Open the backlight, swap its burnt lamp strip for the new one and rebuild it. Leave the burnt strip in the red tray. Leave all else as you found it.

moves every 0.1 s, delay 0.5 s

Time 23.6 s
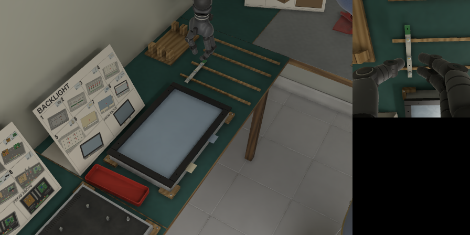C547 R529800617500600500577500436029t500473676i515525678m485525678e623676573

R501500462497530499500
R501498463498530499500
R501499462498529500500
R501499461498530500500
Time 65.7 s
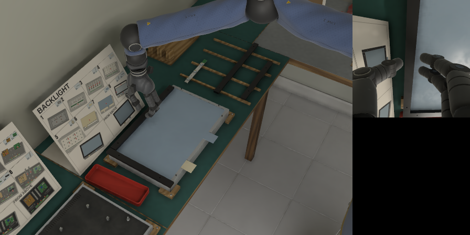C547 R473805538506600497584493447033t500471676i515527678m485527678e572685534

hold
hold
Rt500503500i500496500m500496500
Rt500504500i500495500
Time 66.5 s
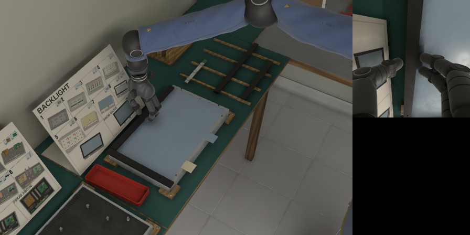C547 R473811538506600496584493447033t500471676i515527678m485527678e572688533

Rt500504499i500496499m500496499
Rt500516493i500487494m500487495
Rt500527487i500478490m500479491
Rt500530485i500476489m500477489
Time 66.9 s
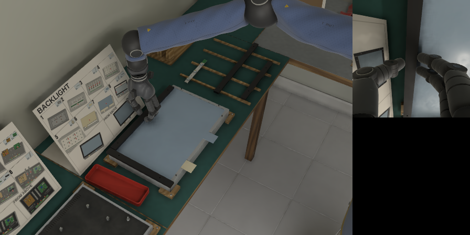C547 R473811538506600496584493447022t500476676i515521678m485521678e572688533

Ri500476490m500476490
hold
hold
hold
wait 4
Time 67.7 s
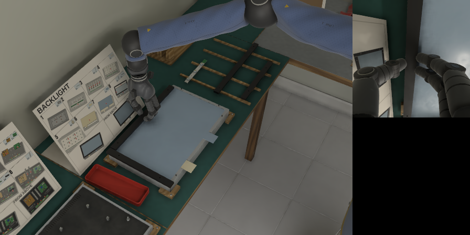C547 R473811538506600496584493447017t500479675i515519678m485519677e572688533

hold
R501497499
R501495499
R501493499
R501492498
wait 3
R500498499
hold
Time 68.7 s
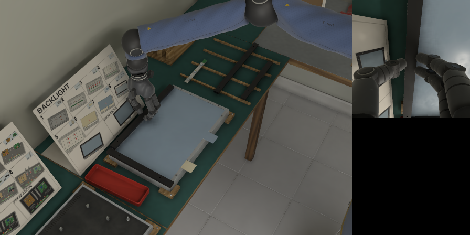C547 R473810538506600496584493447017t500479675i515519678m485519677e572687534

R501493499
R502488499
R503479501
R507474505
R519479518
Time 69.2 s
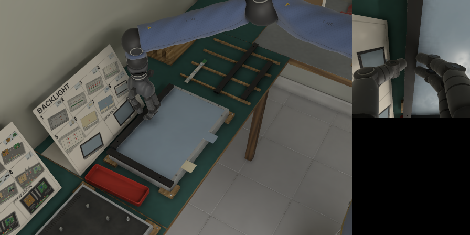C547 R473809538506600496584493447017t500479675i515519678m485519677e572687534

R531490531
R538497538
R539498540
R539498539
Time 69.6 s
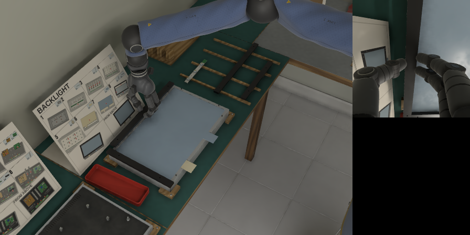C547 R473805538505600497584494447017t500479675i515519678m485519677e573684535

R538498539
R538498539500500499500e527497521
R539498539
R539498539
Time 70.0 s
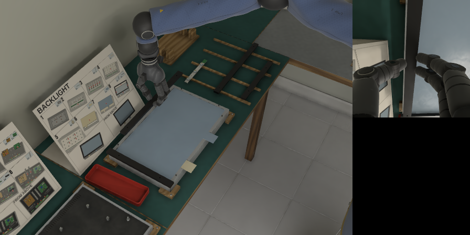C547 R484800549505600497584494447017t500479675i515519678m485519677e584679546

R539497540
R539499540
R538499539
R538498539
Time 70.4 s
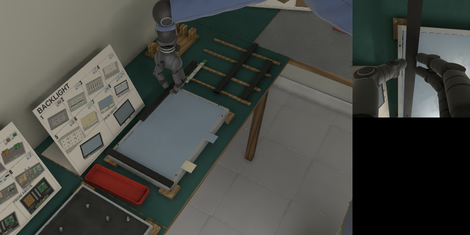C547 R500800566505600497584494447017t500479675i515519678m485519677e599677559

R539498539e525498512
R539498539
R538497539500500499500
R538497540
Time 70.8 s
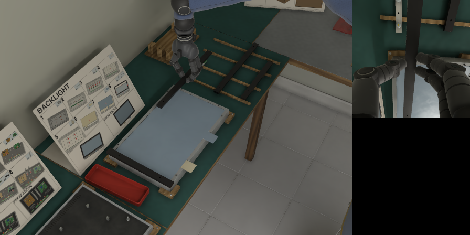C547 R516800584505600497585493447017t500479675i515519678m485519677e613676567

R540498540
R540498540
R539499539
R536505537501500500500
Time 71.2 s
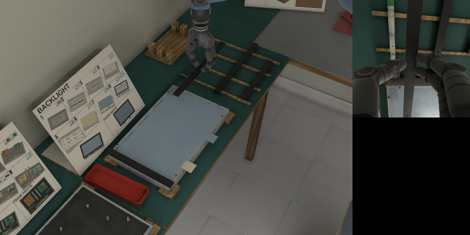C547 R532800600506600496585493447017t500479675i515519678m485519677e626674574

R533514534e507511503
R522528522
R510537509
R503535500
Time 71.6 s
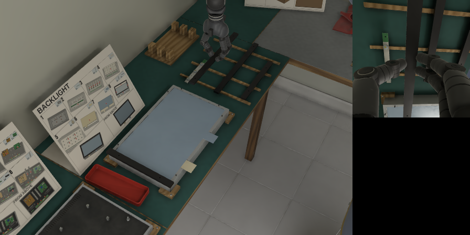C547 R548800618506600496584492447017t500479675i515519678m485519677e637674578

R501526499
R501516498
R501511498501500500500
hold
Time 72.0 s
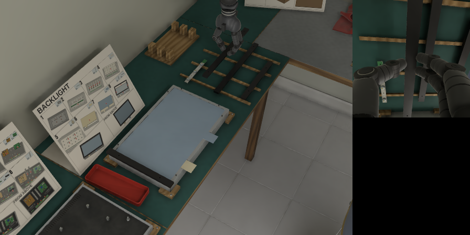C547 R561806631506600496584493447017t500479675i515519678m485519677e642678579

R501504499t500521490i500482492
hold
hold
Rt500518491i500485493m500486494
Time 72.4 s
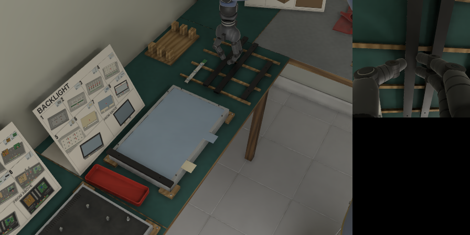C547 R562819632507600496584492447017t500479675i515519678m485519677e640685579

Rt500505498i500496498m500497499
Rt500490503i500510502m500510502
Rt500484504i500514502m500515503
Rt500481505i500516503m500516503
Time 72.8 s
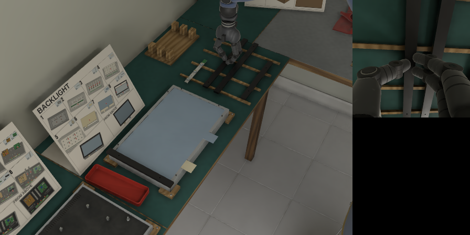C547 R562819632506600497584493447002t500487673i515512676m485512675e639686579

Rt500479506m500512502
Rt500480505i500504500m500503500
Rt500487503i500499500
Rt500501500i500499500
Rt500506499m500499500
R500494498
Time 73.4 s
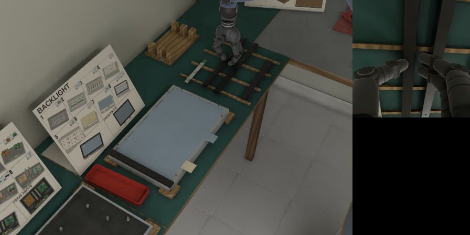C547 R562820632506600497584493447026t500478674i515526678m485526678e639686579

R500491498
R500486498t500502500
R501480498
R500470497
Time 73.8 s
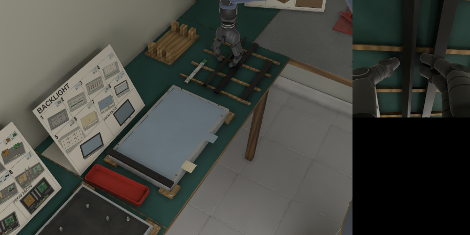C547 R562821632507600497584493447040t500465678i515527678m485528678e639686579

R498457494500501500500
R490457482500505500500
R480469463500511500500e498486499
R472485448501514500500
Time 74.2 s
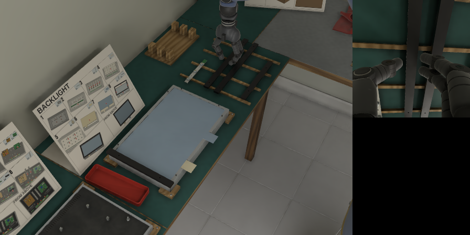C547 R562817632507600497584493447034t500471677i515527678m485527678e640685579

R467494441501516500500
R468499441500516500500
R468500442500517500500
R468499442501516500500e477505493
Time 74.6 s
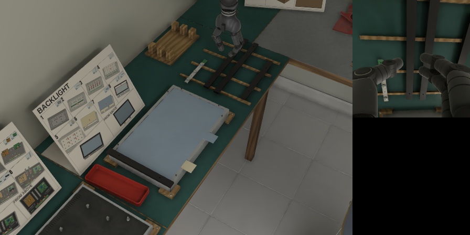C547 R559802627506600497582494443033t500471677i515527678m485527678e644676580

R468498440501516501500e476505492
R468498440501516501500e474503491
R468498440500517501500e467496487
R467498441500517500500e464496485
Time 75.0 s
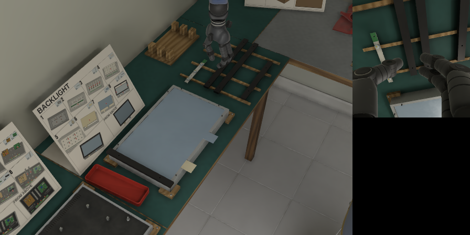C547 R546800604505600498567495426033t500471677i515527678m485527678e642675579

R468499442501516500500
R468499442501516500500
R468498442501516501500e463498481
R468499441501517501500e459495477
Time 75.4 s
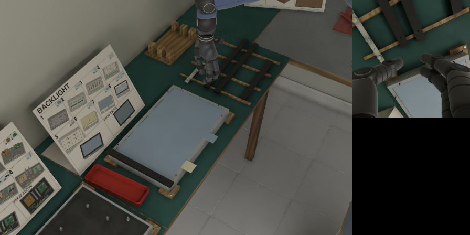C547 R532800580504600499547498412033t500471677i515527678m485527678e633676576

R467497441501516501500e460499476
R468499441501516500500e462509476
R468499441501516501500e458498470
R469499442501516500500e457496467
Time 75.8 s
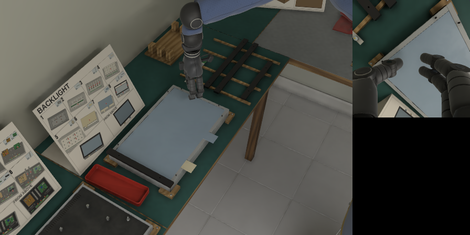C547 R518800557504600500525499403033t500471677i515527678m485527678e619676570

R468497442501516501500e459501466
R467499441501517501500e460511465
R468499442501517501500e458502459
R468498442502516501500e458496455
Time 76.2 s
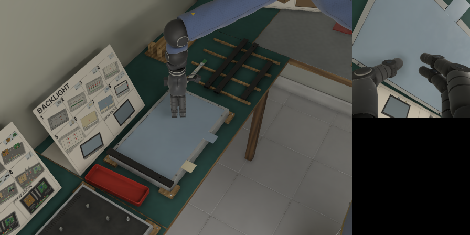C547 R504800532503600501501501400033t500471677i515527678m485527678e602675561

R468499442502516501500e461505455
R469499442501516501500e462506452
R471498449501514500500e466498452
R477502458501511501500e472503458
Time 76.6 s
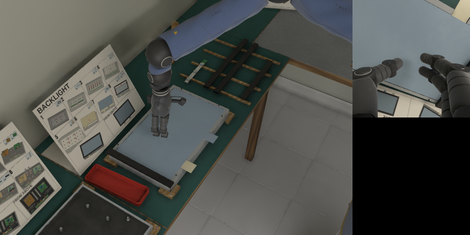C547 R490800509503600502477503403033t500471677i515527678m485527678e584675547

R486510473501507501500
R494513486500504501500
R498507496
hold
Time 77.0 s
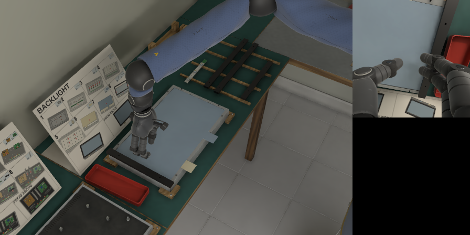C547 R477800485503600504455505411033t500471677i515527678m485527678e568674528

hold
hold
R501507497
R501516497
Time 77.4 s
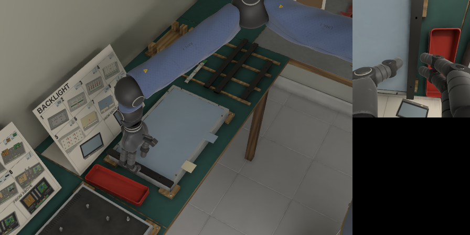C547 R471804476504600504446506416033t500471677i515527678m485527678e560676516

R501519498
R501515499
R501507499
R501502499
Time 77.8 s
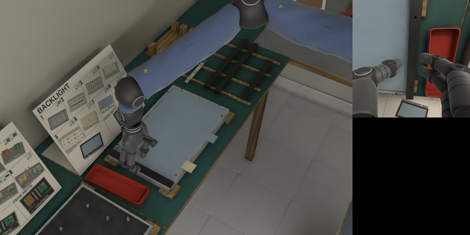C547 R471804476503600504447505416033t500471677i515527678m485527678e560676516

hold
hold
Rt500505500i500496500m500496500
Ri500495500m500495500
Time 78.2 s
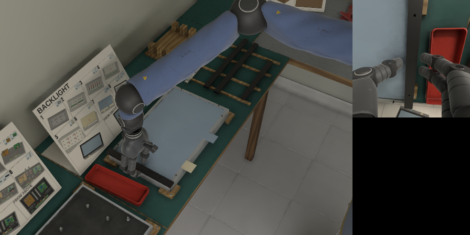C547 R472812475503600504447505416033t500472677i515527678m485527678e559681515

Rt500505500i500495500
Rt500506500i500495500m500495500
Rt500506500i500499500m500495500
Rt500506500m500501500
Rt500501500i500499500m500499500
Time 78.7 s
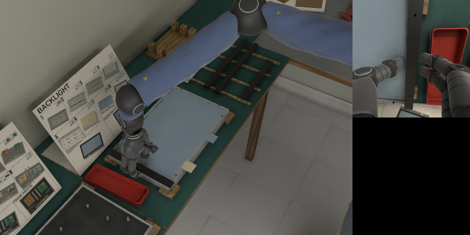C547 R472812475503600504447506416032t500472677i515527678m485527678e559682515

Rt500512495i500489496m500490496
Rt500523489i500480492m500479492
Rt500531484i500473489m500473489
Ri500475490m500475490
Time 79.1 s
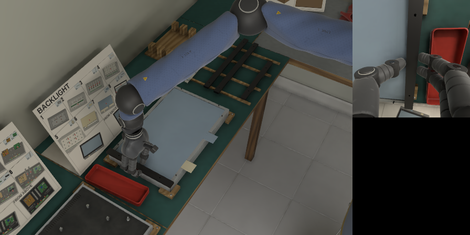C547 R471811475503600505447506416022t500478677i515523679m485522678e559682515

hold
hold
hold
hold
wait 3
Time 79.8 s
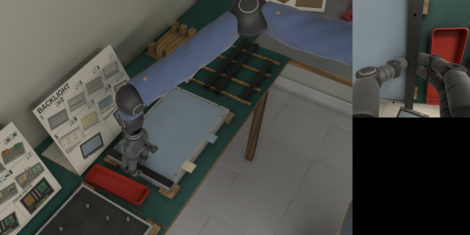C547 R472812475503600505447506416017t500481676i515521678m485520678e559682515

hold
R501497498
R501495498
R500493499
R500493499
R501494499
R501497499501500500500
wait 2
